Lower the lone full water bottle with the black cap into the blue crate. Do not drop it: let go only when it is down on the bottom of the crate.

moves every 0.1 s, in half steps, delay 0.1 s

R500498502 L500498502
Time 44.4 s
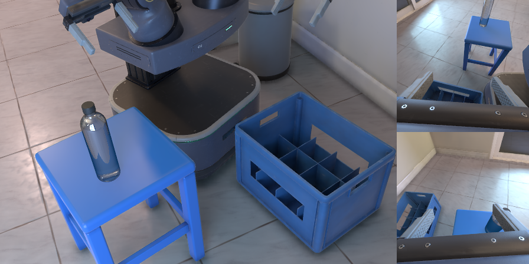C541 R444620466557560443430499429110e444537551 L549639514446562443429503571110e555550598

R495502497502502500500 L501496504
R488508489505506503500 L504494509
R480514481509510506500 L508490518
R473520475512514509500 L514484530
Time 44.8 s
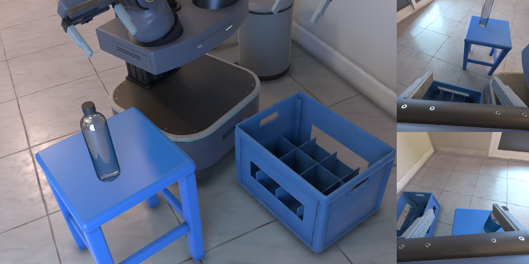C541 R443621464555562444428500431110e443536550 L550639515446562443429503571110e554549599

R469524472516516510500 L518478539
R468526470522520513500 L522474546
R468526470523522516500 L524472549
R467526472521524515500 L525472551
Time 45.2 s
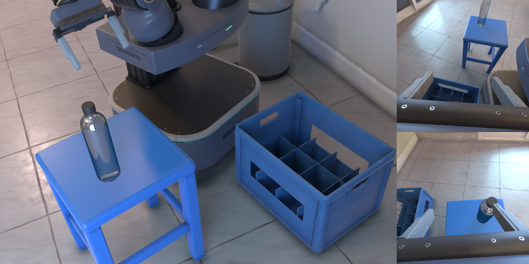C541 R436626458542573446420503440110e442536545 L554634523446562443429503570110e553547605

R465528474521524515500 L527472553
R467530474522522513500 L525472551
R469530474520520513500 L523474544
R469530474518520512500 L520476539
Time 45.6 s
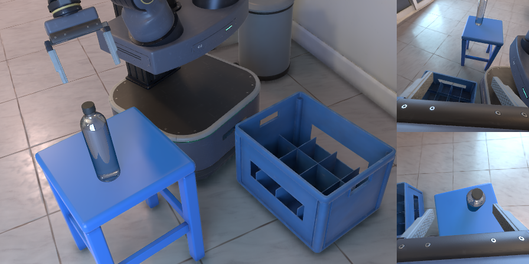C541 R430632452526585453411502454110e441536538 L559629533446562443429503570110e550545613

R474528478514516509500 L515482532
R480524481509510506500 L509488523
R489516487 L503494513
hold
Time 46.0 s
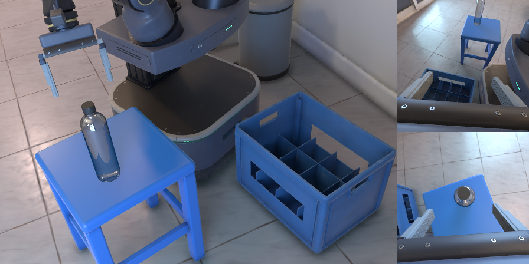C541 R425638447517590459407500463110e437537530 L562626539446562443429503570110e548544617

L500498502
hold
R498498502
hold
R500502500
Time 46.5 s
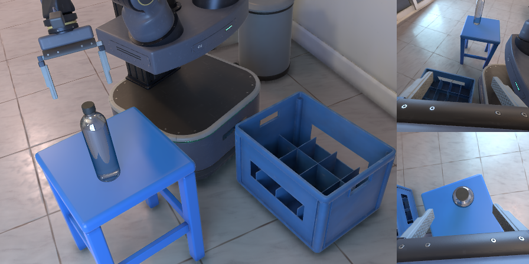C541 R425639447516590459407500463110e436537529 L562625539446562443429503571110e548544617

R503514497
R505530489500500500486
R507550479
R511566472500502500472
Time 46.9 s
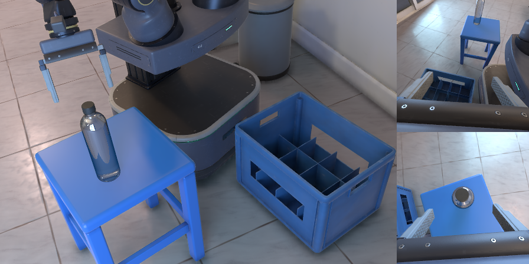C541 R425642446516590459407500463110e433538526 L562625539446562443429503571110e548544617

R513572468
R513568470500500500470
R510552476
R506534485
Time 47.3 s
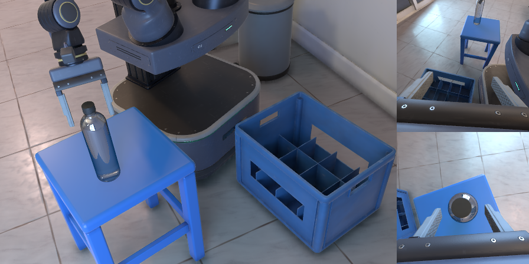C541 R428656440516590460407501464073e422543514 L562625539446562443429503571110e548544617

R502516492
R500504498
R500498502
R499498504500500500481
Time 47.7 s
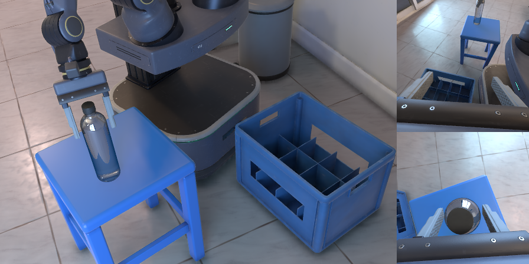C541 R429661437516590459407500464072e419546509 L562625539446562443429503571110e548544617

R500498502
hold
hold
hold
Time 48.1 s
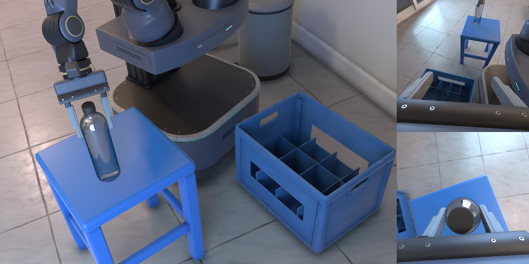C541 R428661437516590459407500464058e419546509 L562625539446562443429503571110e548544617

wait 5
R500498502
R499496504
hold
hold
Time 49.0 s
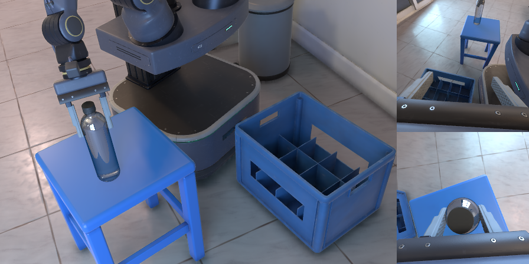C541 R428661438516590460407500464057e419546509 L562625539446562443429503571110e548544617

R500494502500500500505
R502480500
R506462499
R526442496
R549436493
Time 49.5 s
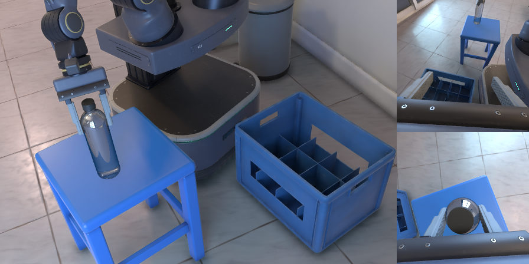C541 R429657438516590460407501464057e421544511 L562625539446562443429503571110e548544617

R579448485498496500500
R592472484498492500500
R577488487498492500500
R555492492
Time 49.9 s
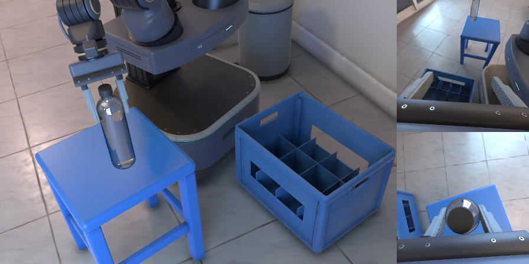C541 R443648435517590460408500461056e424542515 L562625539446562443429503571110e548544617

R536496496500496500500
R534496495
R532496495500496498500
R534496495500496498500
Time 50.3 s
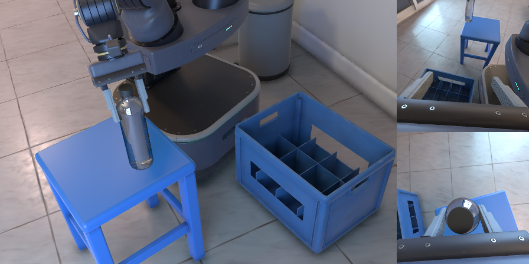C541 R453648433518590461409499458056e424543512 L562625539446562443429503571110e548544617

R533496497500496500500
R535496500498496500500e523498491
R534496502498496500500e530496493
R538496503500494500500e530496493
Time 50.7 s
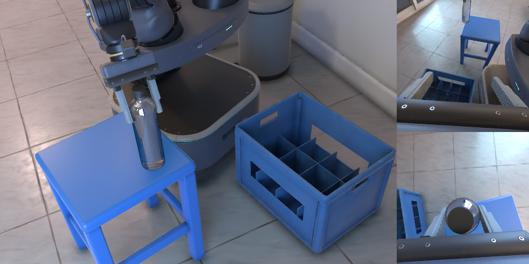C541 R460648432519590461410500455056e425544510 L562625539446562443429503571110e548544617

R540494503500494500500e528498492
R536494502e526498494
R540494503498496500500e528498494
R557496509498492500500e536498494
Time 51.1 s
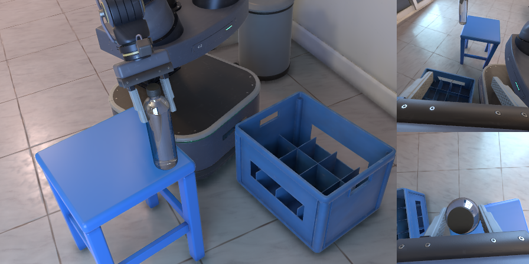C541 R467648432521590462412500453056e431543508 L562625539446562443429503571110e548544617

R570496516500488500500e546498496
R583496521500486500500e554498498
R594496530500486500500e561498502
R604498538498484500500e566496507
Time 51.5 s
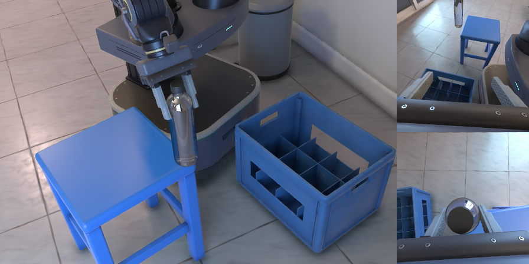C541 R481648435523590464416500446056e440542507 L562625539446562443429503571110e548544617

R606498547498482500500e565498513
R603498552500482500500e564500517
R604498557500482500500e567502522
R598498557500482498500e569502528
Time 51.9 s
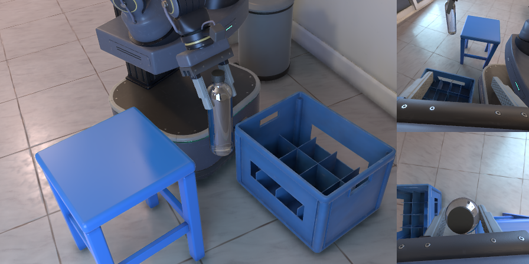C541 R503649444527590466423500437056e454542510 L562625539446562443429503571110e548544617

R597498561500480498500e572504537
R595498561500480500500e571506541
R596498565498482500500e573510548
R592498564498482500500e570514551
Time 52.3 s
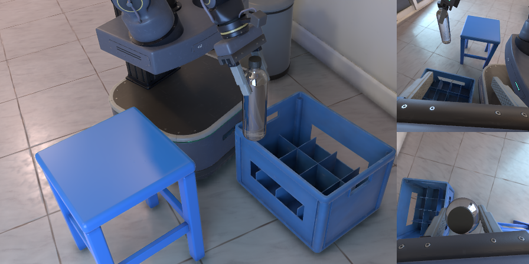C541 R523649456532590471432500427056e468542517 L562625539446562443429503571110e548544617

R592500566500482500500e569518555
R590504564500482500500e569524555
R593510567500482500500e567528548
R590522564498484500500
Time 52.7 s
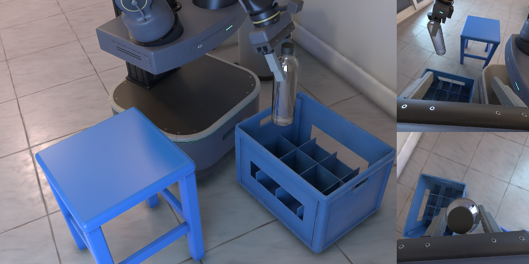C541 R543650469535590475442500419056e483546528 L562625539446562443429503571110e548544617

R587536561500484500500
R578548555500486500500
R571562549500486498500
R560574544500486498500
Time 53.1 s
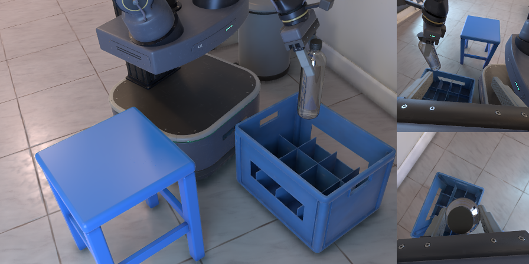C541 R562658482537590479452499412056e496553534 L562625540446562443429503571110e548544617

R551586536500486500500
R542592530500488500500
R532590522500492500500
R521576515500494500500
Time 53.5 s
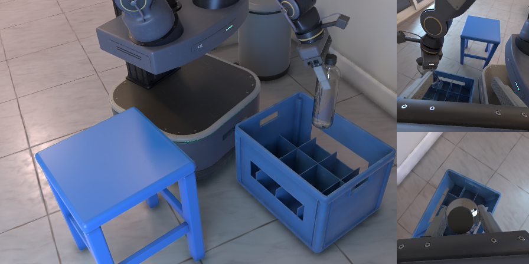C541 R573676490540590482460500408056e508564531 L562625540446562443429503571110e548544617

R512558511
R507536506
R502514502
R500500500
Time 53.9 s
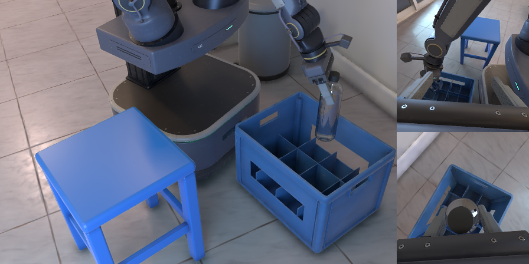C541 R577690493540590484463499407056e514573527 L562625540446562443429503571110e548544617

hold
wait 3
R497494497
hold
hold
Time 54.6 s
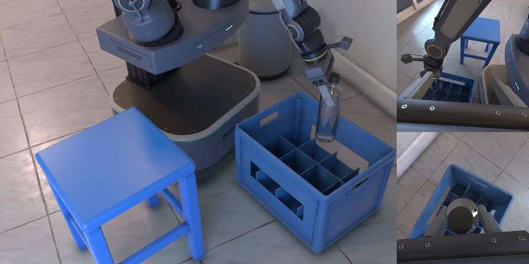C541 R577690492540590483463499407056e514574527 L562625540446562443429503571110e548544617

hold
R498512502
R498532502
R498558500
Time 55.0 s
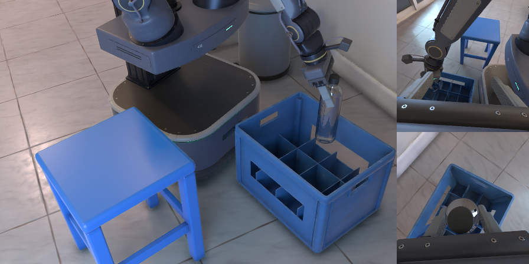C541 R577692492540590483463499407056e514574526 L562625540446562443429503571110e548544617

R500578502502500498500
R498596502
R498602502
R498606502
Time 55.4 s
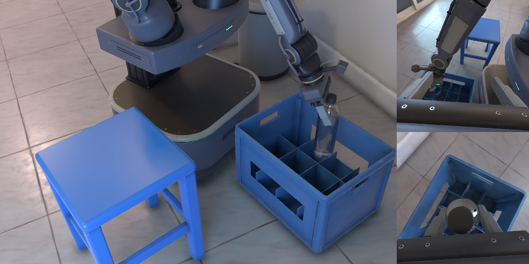C541 R577710492541590484463500407056e519586519 L562625540446562443429503571110e548544617

R498606502
R498608502
R498608502
R498608502
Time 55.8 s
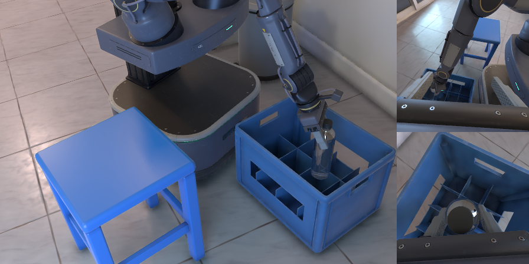C541 R577733493540590484463501407056e523605511 L562625540446562443429503571110e547544617

R498606502
R500592502
R500574500
R500554500
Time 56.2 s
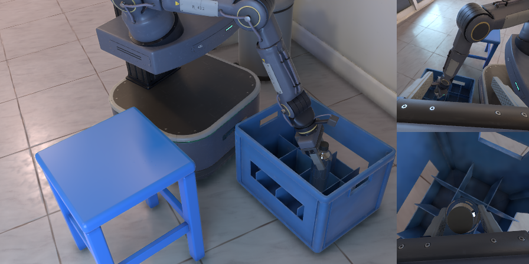C541 R577754493541590484463501407056e523627510 L562625540446562443429503571110e547544617

R498538502
R500522500
R498518500
R500508500
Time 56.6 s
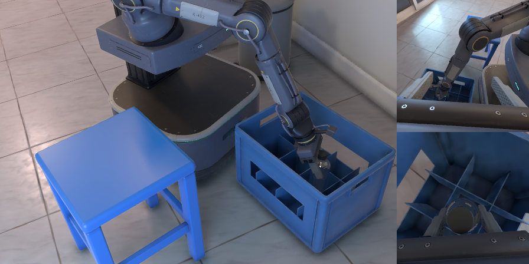C541 R577763493540590484463501407056e523638512 L562625540446562443429503571110e547544617

hold
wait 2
R498500502
R498504500
R498508500
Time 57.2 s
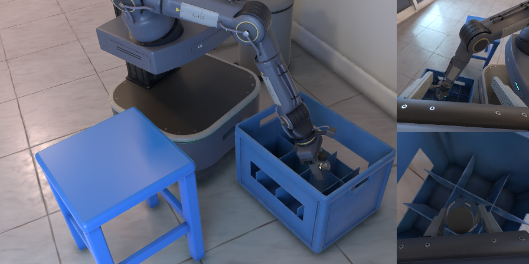C541 R577763493541590484463500407056e522639512 L562625540446562443429503571110e548544617

R498496500500500500500
R498496502
hold
hold
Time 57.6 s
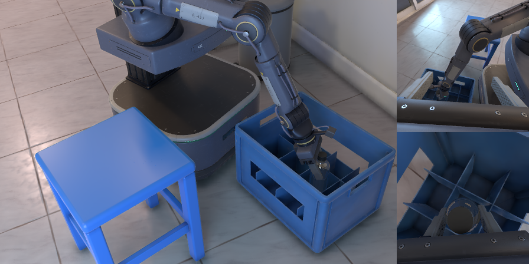C541 R577763493541590484463500407056e522639512 L562626539446562443429503571110e548544617

hold
hold
R500498500
R500502500500500500522
R500502500
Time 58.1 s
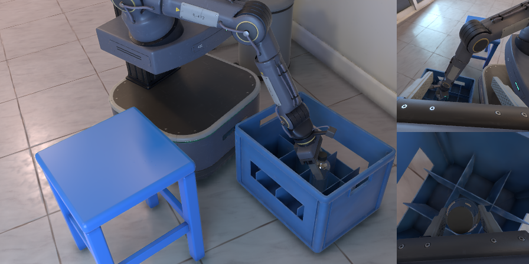C541 R577763493540590484463500407056e522639512 L562625540446562443429503571110e548544617

hold
hold
hold
hold
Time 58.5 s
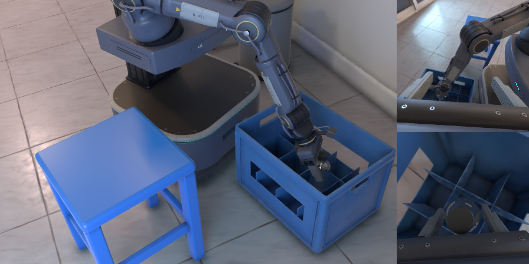C541 R577764493540590484463500407076e523639513 L562625540446562443429503571110e548544617

R498496500
R498484502
R496468501500500500532
R493444503
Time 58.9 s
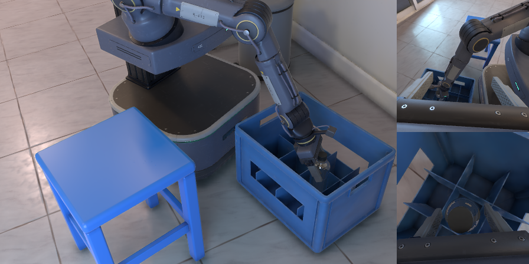C541 R577762493540590484463500407085e523638512 L562625540446562443429503571110e548544617

R489426504
R487408505
R482402506
R480396508
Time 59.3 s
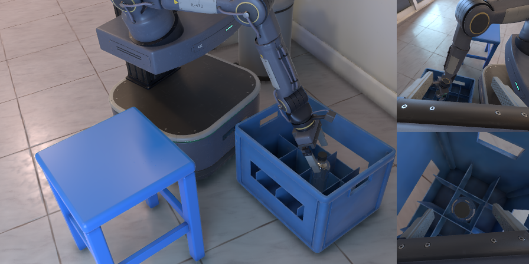C541 R575746494540590484463500407110e523623507 L562625540446562443429503571110e548544617

R475402509
R475406509
R477418509
R484440507
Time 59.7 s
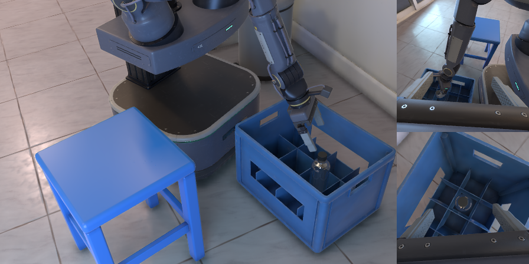C541 R570726496541590484463500407110e520602505 L562625540446562443429503571110e548544617

R487458503e491460510
R494478501e496480507
Re499494504
hold
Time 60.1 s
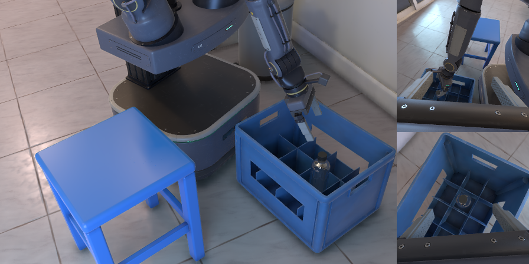C541 R568719496540590484463500407110e517592506 L562625540446562443429503571110e548544617

hold
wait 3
R498498502
hold
hold
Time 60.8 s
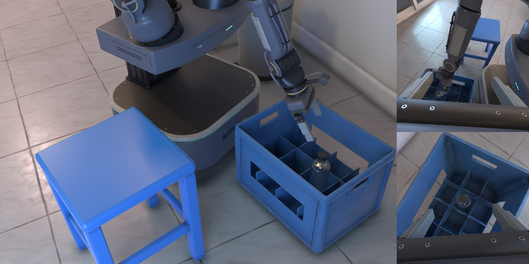C541 R568719496540590484463500407110e517592506 L562625540446562443429503571110e548544617

hold
hold
hold
hold
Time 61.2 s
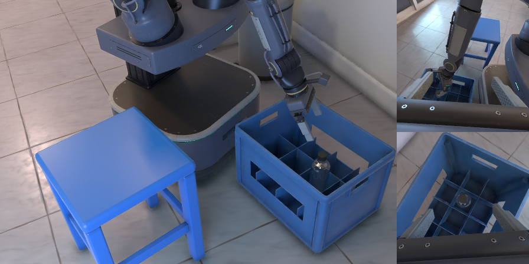C541 R568719496540590484463500407110e517592506 L562625540446562443429503571110e548544617

hold
hold
hold
hold
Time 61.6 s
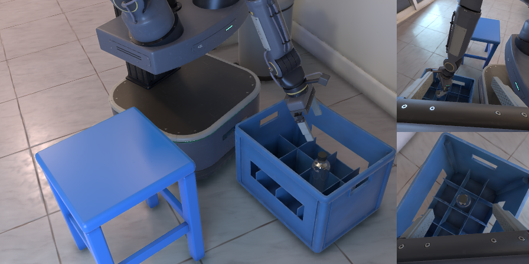C541 R568719496540590484463500407110e517592506 L562625540446562443429503571110e548544617

done
